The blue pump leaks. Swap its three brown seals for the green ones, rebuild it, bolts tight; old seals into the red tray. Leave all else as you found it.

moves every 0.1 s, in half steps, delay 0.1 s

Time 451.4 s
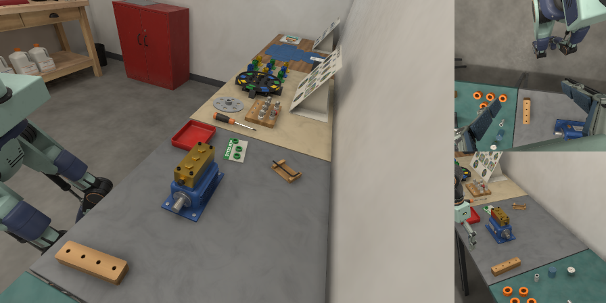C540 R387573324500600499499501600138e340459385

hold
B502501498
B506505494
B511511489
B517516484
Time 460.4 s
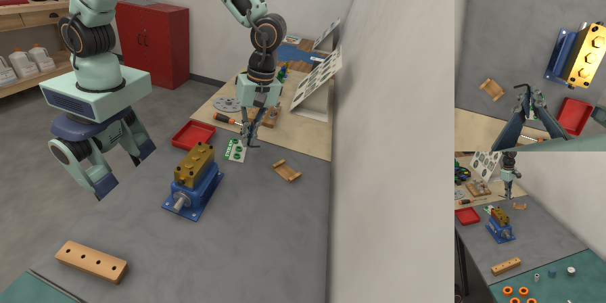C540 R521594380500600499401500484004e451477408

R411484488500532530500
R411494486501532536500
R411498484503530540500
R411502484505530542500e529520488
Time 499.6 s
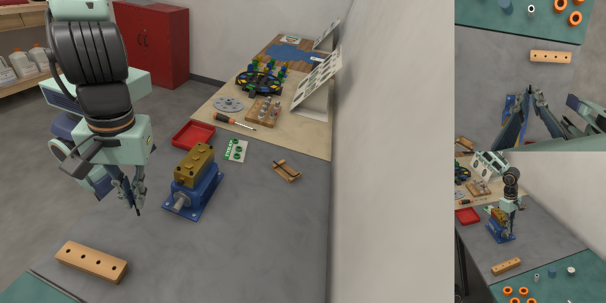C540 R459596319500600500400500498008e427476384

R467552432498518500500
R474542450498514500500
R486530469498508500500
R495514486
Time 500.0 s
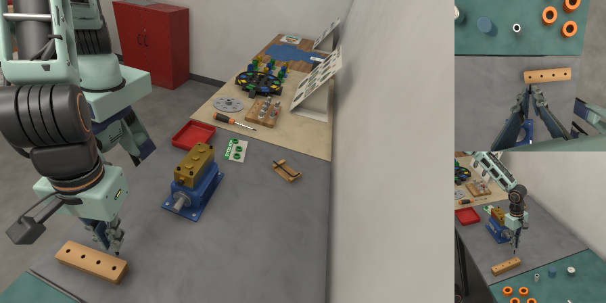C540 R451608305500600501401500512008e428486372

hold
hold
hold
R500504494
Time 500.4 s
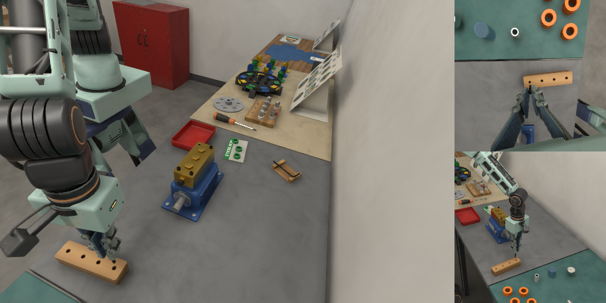C540 R451610303500600500401500513008e428487370

R497510488
R497516490
R500520496
R500526500
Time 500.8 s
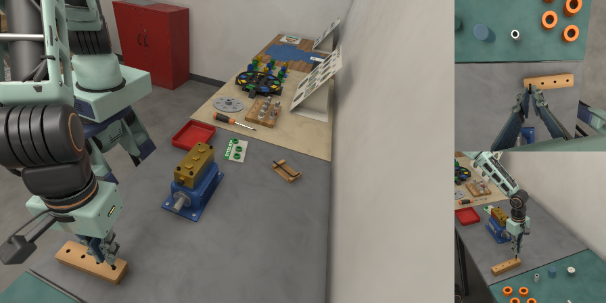C540 R450612301500600500401500513008e428489369

R500530500
R500528500
R500522500
R500512500
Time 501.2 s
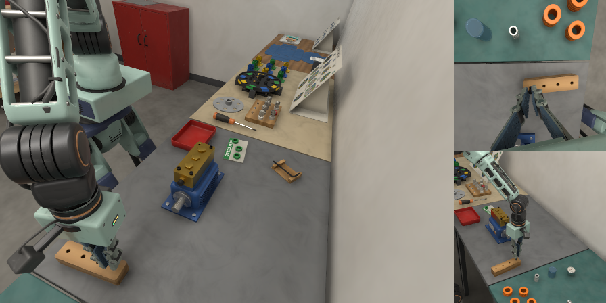C540 R451618301500600500401500513008e429492366

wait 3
R500502500
R500504500
hold
hold
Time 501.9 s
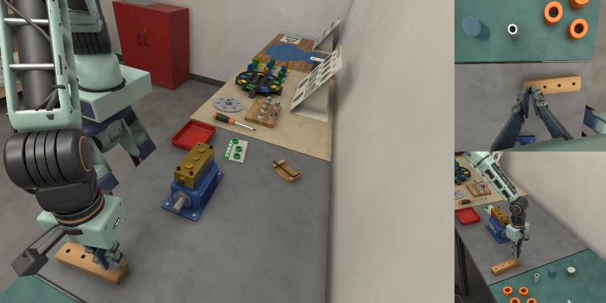C540 R451619301500600500401500513008e429492366

R500500500
hold
hold
hold
R500500500500500500504
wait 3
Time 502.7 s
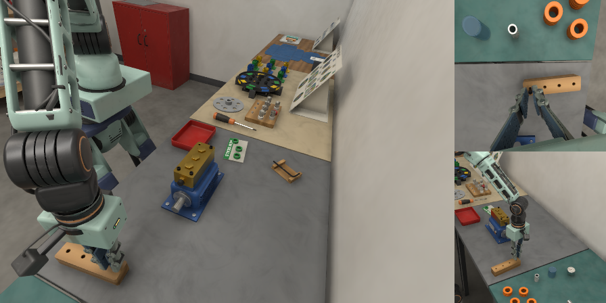C540 R451619301500600500401500513013e429492366

R500496500
R500488500
R502476506
R511460519500496500500
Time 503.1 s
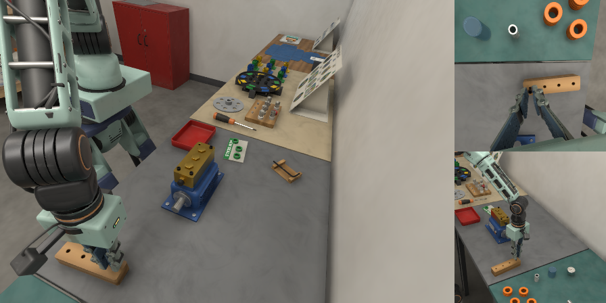C540 R451619301500600500401500513013e429492366

R527448538500492500500
R540444559500488500500
R550446575500484500500
R552448578500482500500
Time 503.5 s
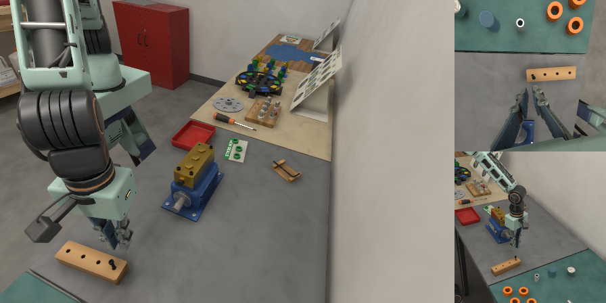C540 R456608309500600499400500507013e429484374

R550450579502482500500
R552450578502482502500
R554456580502482502500
R554470584502482500500
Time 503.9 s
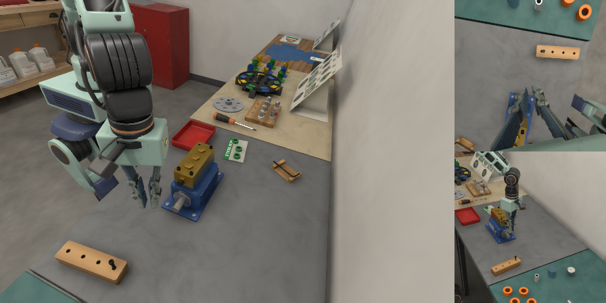C540 R468596327500600499400500493013e429474388

R556482586502482500500
R554492582502482500500
R547500571502484500500
R534506550500488500500
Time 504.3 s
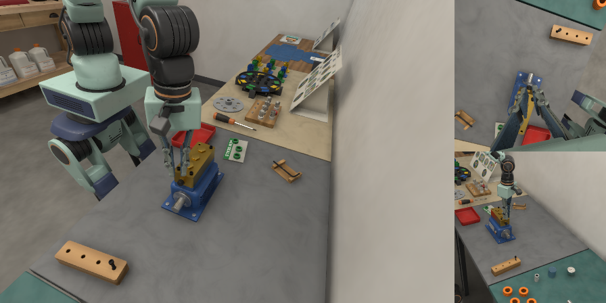C540 R480592345500600500402500480013e430470397

R520508531
R509506511502498500500
hold
hold
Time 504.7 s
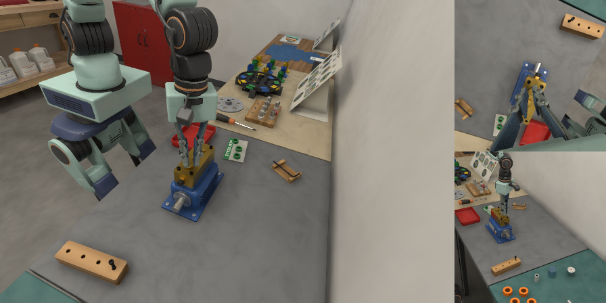C540 R485593353500600500403499474013e432470399

hold
R503504484
R504512470
R502518476e515512487
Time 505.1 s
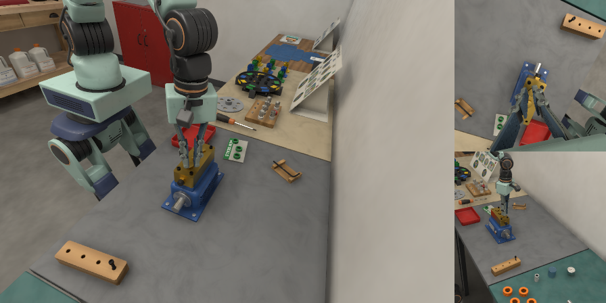C540 R485593352500600500403500474013e432471398

R501520492500502500500
R506514506498514500500
R511508507498522500500
R522502494500490498500
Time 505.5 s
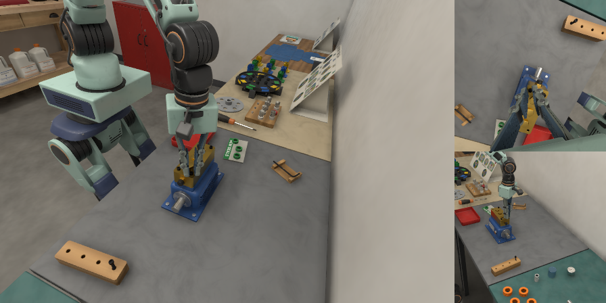C540 R486597349500600500403500476013e435473396

R529502482502458498500
R510502473500492498500
R484504479498532496500
R468502502498506496500
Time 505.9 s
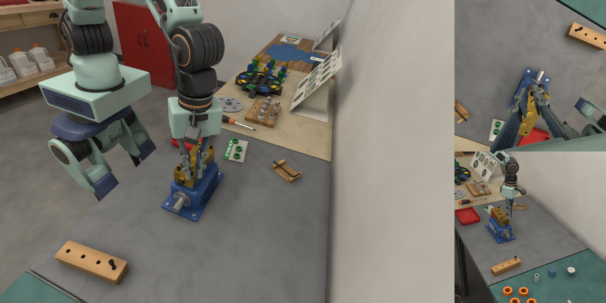C540 R487597346498600501404499471013e436474394

R470500522500466498500
R488500531502492502500
R510500525502532504500
R530500498502506504500
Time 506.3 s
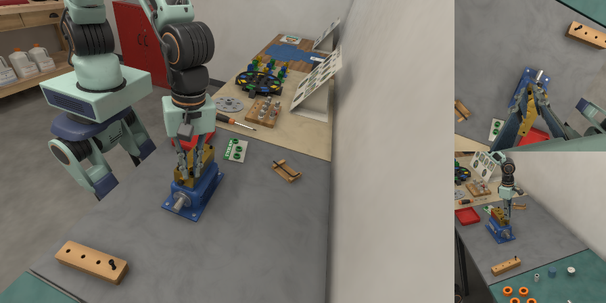C540 R485597348501600499405501468014e433472396

R532500478502466502500
R510502473500492498500
R485502481498532496500
R468502504500504496500
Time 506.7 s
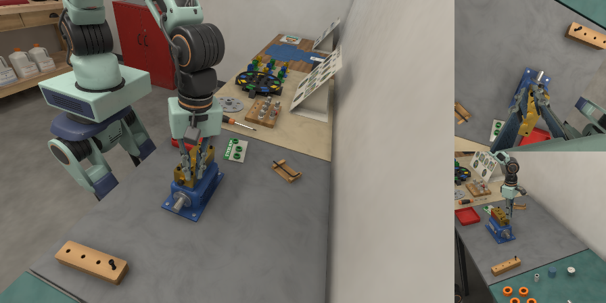C540 R487597346498600500404499472013e436474393

R470500522500464498500
R488500529500492502500
R511500517500534504500
R532500494500506504500
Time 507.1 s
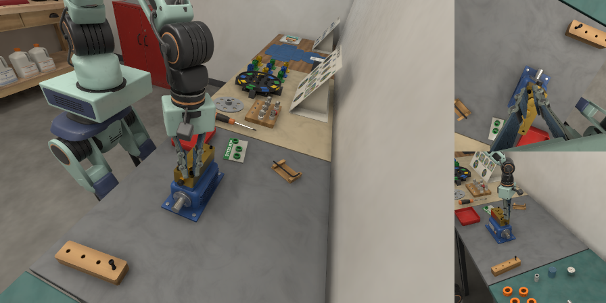C540 R485597348502600499405501468014e433472396

R533502480502466502500e521518480
R510500473500492498500
R485500481498530496500
R468500504498504498500
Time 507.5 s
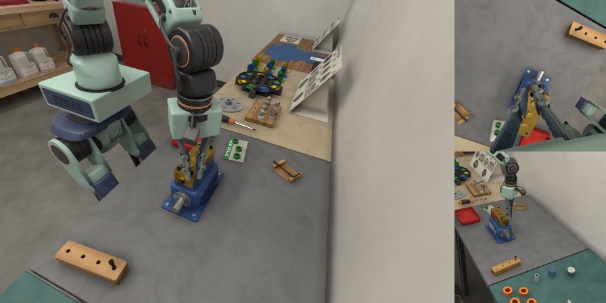C540 R487597346499600500404499472013e436474394

R468500522500466498500
R488500529502494502500
R511500519502532504500
R532500494500504504500
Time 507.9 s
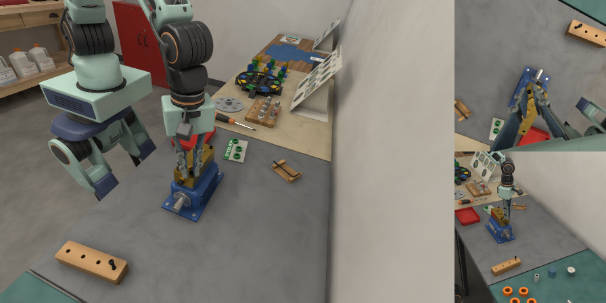C540 R485597349502600500404501472013e433472396

R532502478500464502500
R510500473500492498500
R485500481500532496500
R468500504500506496500
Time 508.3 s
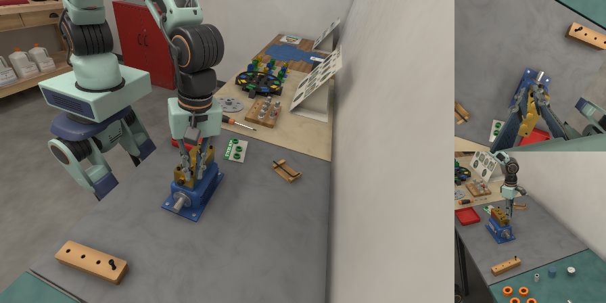C540 R487597346499600500404499472013e436474393

R470500522500464498500
R488500531500492502500
R512500521500532504500
R532500496500504504500
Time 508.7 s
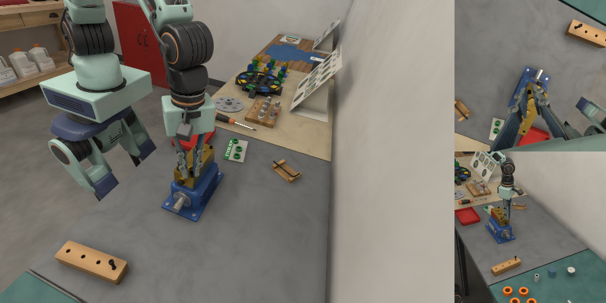C540 R485597349501600499404501472013e433472396

R534502477502466502500
R510500471500490498500
R486500477498530496500
R468500504500506498500
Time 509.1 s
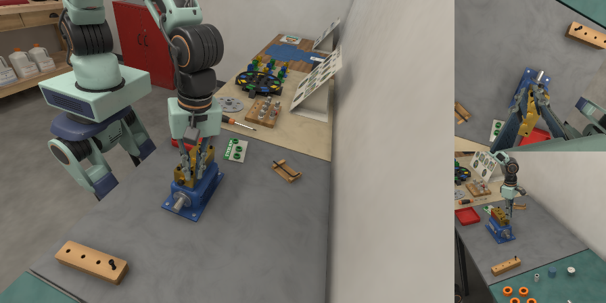C540 R487597346499600500404499472013e436474393

R466500523500460498500
R468500522500460502500
hold
hold
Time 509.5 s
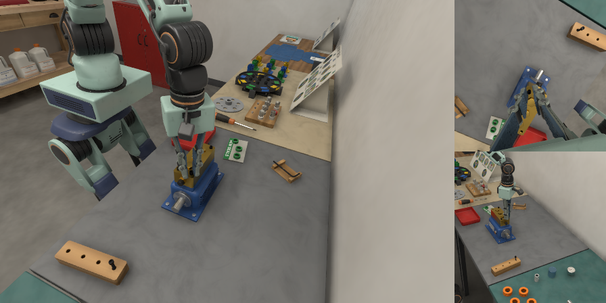C540 R485597349502600499407502462015e432472395

hold
R498502500500530504500e521504507
R518502503500550506500
R531500492500510504500
